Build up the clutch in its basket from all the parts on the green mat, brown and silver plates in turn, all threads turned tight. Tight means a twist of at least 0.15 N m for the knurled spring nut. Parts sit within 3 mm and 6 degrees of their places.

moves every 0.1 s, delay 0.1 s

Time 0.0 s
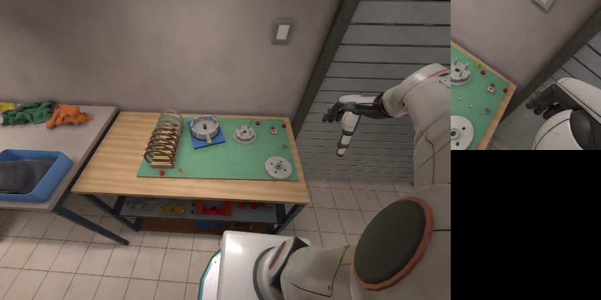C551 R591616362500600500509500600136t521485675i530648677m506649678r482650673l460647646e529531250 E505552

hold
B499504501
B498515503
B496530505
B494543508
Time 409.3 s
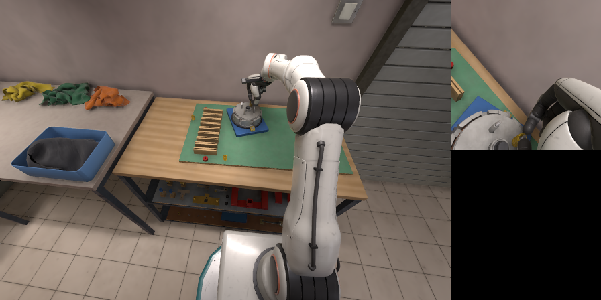C552 R533649446501600501480499598001t524550655i526581657m510563594r486559584l469557576e543555315 E505552

Rt500496500i499503500
Rt500491500i499508499m500500503r500499503l501500502
Rt501490500r500497505l501498506
Rt501491501m499499508r500497505
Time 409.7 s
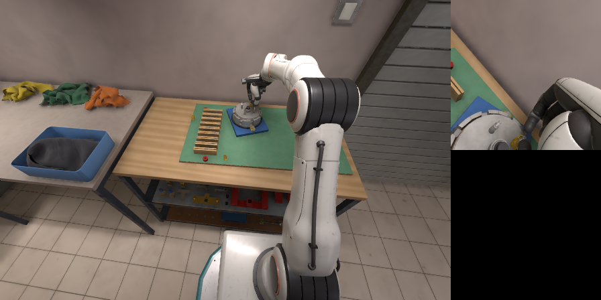C552 R533649446501600501480499598007t524546654i525586657m510563595r486559584l469557576e543555315 E505552

Rt501494501i500501500m499499507r500498504l501499505
Rm500499506r500500503
Rm500500503r500500503l500500502
Rm500500502r500501502
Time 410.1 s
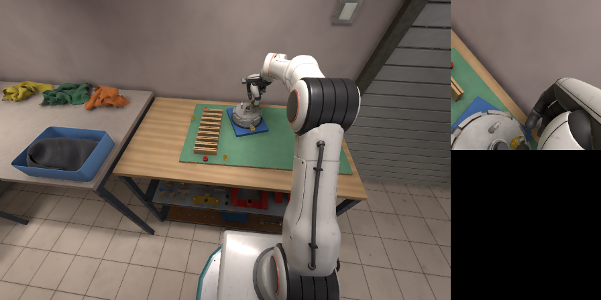C552 R533649447501600501480499598015t524540654i525591657m509562603r486556591l470555583e543555315 E505552

Rt501498502r500501502l500500501
hold
R500500498t501499502
R500497498
R500492499t501499501
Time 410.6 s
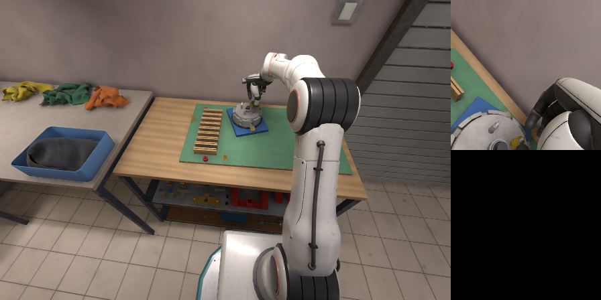C552 R533649446501600501480499598015t524540655i525591657m509561605r486557593l470555585e543555315 E505552

R501486499
R501482499t500503499
R501482499t499504499
R500484499
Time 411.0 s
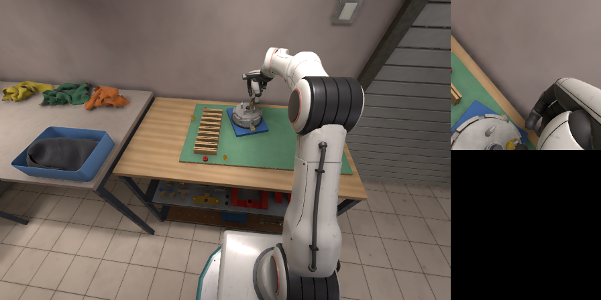C552 R533642446501600502480498598013t525542655i525591657m509561605r486557593l470555585e543553313 E505552

R500488499
R500493499
hold
hold
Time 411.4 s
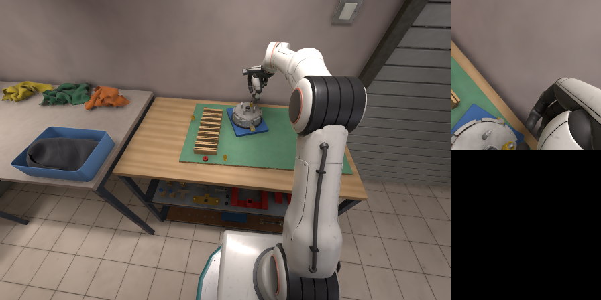C552 R533639446500600502480498598012t524543655i525591657m509561605r486557593l470555585e543552312 E505552

R501499499
hold
Rt500499502i500501503m500500502
R500499499t500491511i498513514m499502517
Rt499469521i502534521m498513545
Rt500457519i507548515m497554564
Rt500457508i506537505m499581550
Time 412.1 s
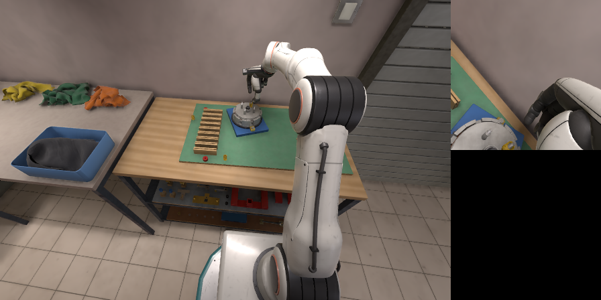C552 R533639446500600502480499598071t524512677i527629679m507579656r486557593l470555585e543553312 E505552

Rt498472499i507515500m502568522
Ri504506498m503534502
Rm502511499
Ri501504499
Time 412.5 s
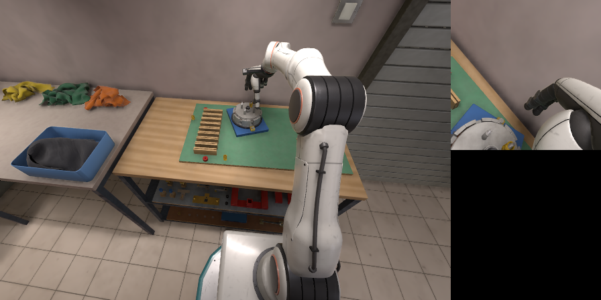C552 R533639446500600502480499598136t522485675i533647677m509648678r486557593l470555585e543552312 E505552

hold
hold
hold
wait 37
R496497499t500510501i500493501m500495500
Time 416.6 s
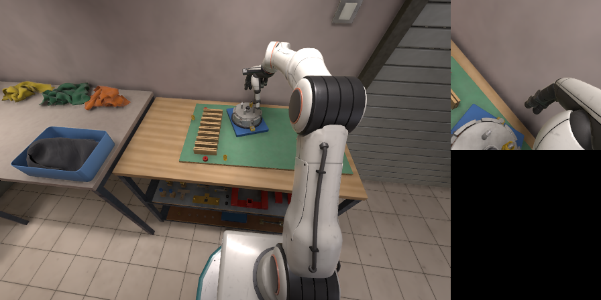C552 R533639446500600502480499598136t522485675i534649677m509649678r486557593l470555585e543552312 E505552

R489495498t500516501i500488501m500489500
R478495498500499500500t499516501i500487500m500487500
R469496497500498500500t499513500i500489499m500487500
R459497497500497500500t500514500i500488500m500488500
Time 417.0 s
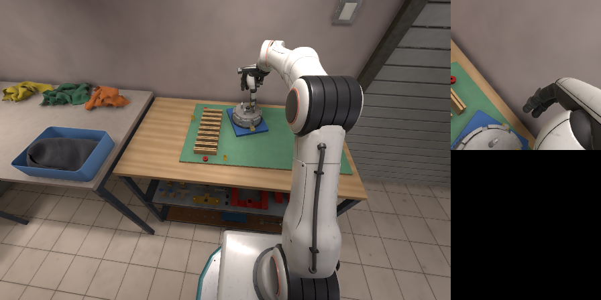C552 R524638446500600501478499598109t521503676i533632678m509635678r486557593l470555585e540552312 E505552

R452497496500497500500t500514500i500487500m500488500
R449498496500497500500t500513500i500487500m500488500
R448499496501497501500t500511500i500488500m500488500
R449499496501497501500t500509500i500488500m500488500
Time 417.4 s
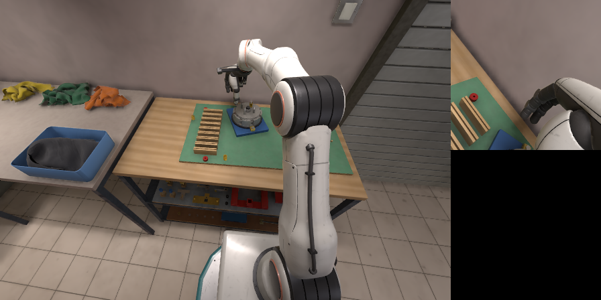C552 R502637444500600502474498597075t521520676i533615678m509619678r486557593l470555585e533553312 E505552

R450498496501497500500t500508500i500488500m500488500
R449498496501497501500t500508500i500488500m500488500
R448499496500496501500t500508500i500489500m500488500
R450500496500496501500t500509500i500489500m500488500
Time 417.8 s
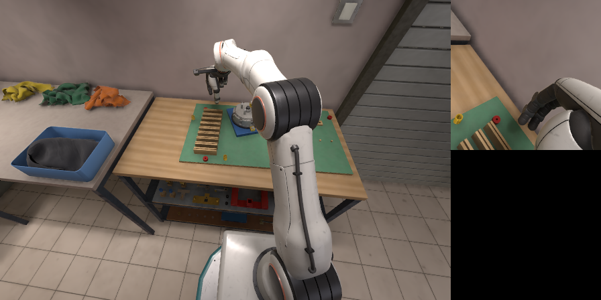C552 R481637443500600502470498595052t521529676i533602678m509605678r486557593l470555585e527555313 E505552

R451500497501497501500t500509500i500490500m500488500
R456507497501497501500t500509500i500495500m500495500
R462515497t500503500i500497500m500496500
R472525497501498501500t500503500i500499500
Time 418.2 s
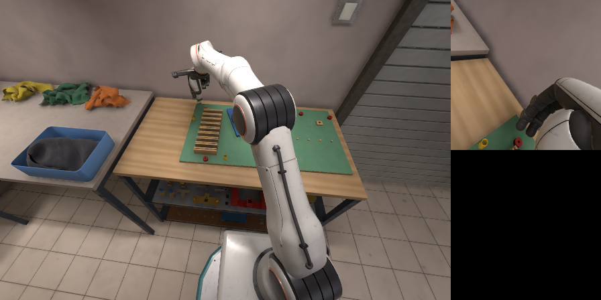C552 R459641442500600502465498594030t521540677i533591678m509592678r486557593l470555585e516561317 E505552

R481529498i500498500
R490530498t500506499i500497499m500497499r500500497l501500497
R495525499t500501500i500499500m500499500r499500500l501500500
R499517499i500501500l500500501
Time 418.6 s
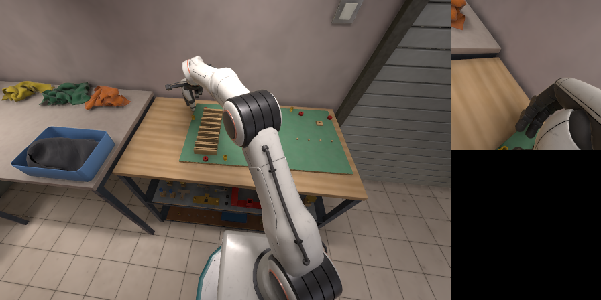C552 R453654441499600503464497593023t521544676i534588677m509589677r486557592l470556583e513566319 E505552

R501508499r500500502
R501502499m500501500
R501500499
hold
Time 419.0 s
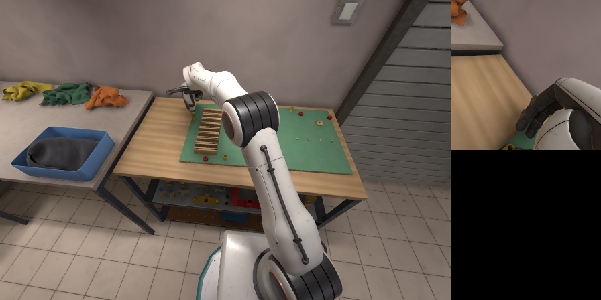C552 R452657441499600503464497593026t521543677i534590678m509590678r486557594l469555585e513566319 E505552

hold
R501501499
R502503498
R502507498
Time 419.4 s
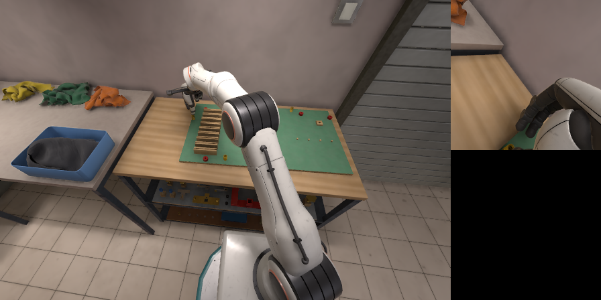C552 R453658441499600503464497593026t521543677i534590678m509591678r486557594l469555585e513566319 E505552

R502510498500499500500
R501514498
R501515498
R501512498500500500500
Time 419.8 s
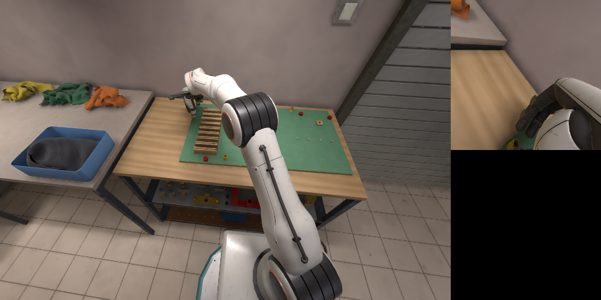C552 R453663440499600503463497593026t521543677i534590678m509591678r486557594l469555585e513567320 E505552

R501508498
R501505499
R501503499
hold
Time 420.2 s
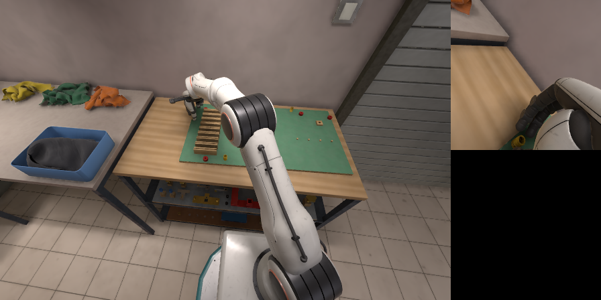C552 R453667440499600502463497593026t521543677i534590678m509591678r486557594l469555585e512568321 E505552

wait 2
Rt500505500i500496500m500495500
hold
Rt500505500i500496500m500495500
Rt500504500i500496500m500495500
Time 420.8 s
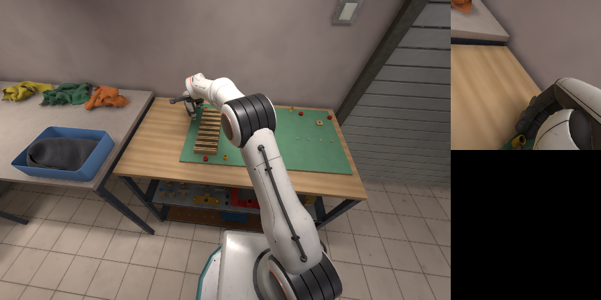C552 R453667440499600503463497593018t521547677i534586678m509586678r486557594l469555585e512569321 E505552

Rt500504500i500496500m500495500
Rt500504500i500496500m500495500
Rt500505500i500495500m500495500
Rt500499500i500501500m500495500
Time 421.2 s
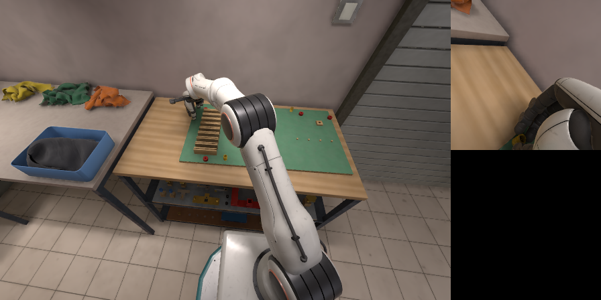C552 R453667440499600503463497593010t521550677i534583678m509581678r486557594l469555585e512569321 E505552

Rt500504498i499499499m500499499
Rt501508497i499497498m500499498r500501497l501500497
Rt501509498r500500496l501501496
Rm500498499r500500496
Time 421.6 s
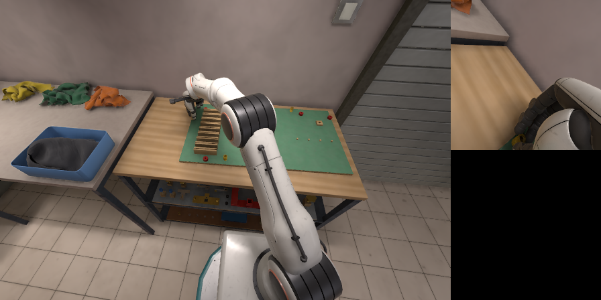C552 R453667440499600503463497593008t521551676i533582678m509579678r486557593l470556584e512569321 E505552

Rt500506498r500500496l501501496
Rt500506498i499496499m500497499r500500496
Rr500501496l501501497
Rr500501496l500501497
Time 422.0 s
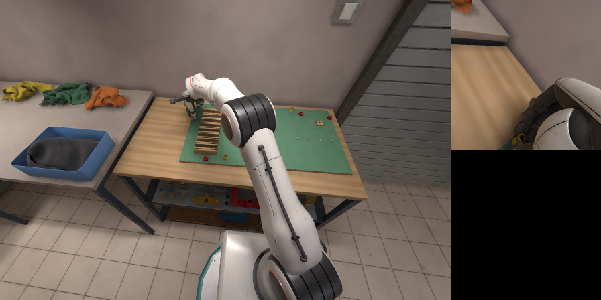C552 R453667440499600503463497593008t521552676i534583678m509580678r486557587l470557578e512569321 E505552

Rt501507498i499495499r499501496l500501497
R501497499r499501496l500501497
R501493499r499501497l500501497
R501486499r500502497
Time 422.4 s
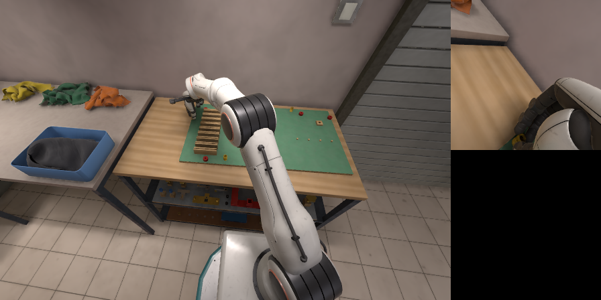C552 R453667440499600503463497593008t521552676i534582678m509580678r486558582l470558575e512568321 E505552

R502478500t501508498l500501498
R504470500500501500500r500502499
R507462499500502500500m500496498
R510457499500502500500i499495498
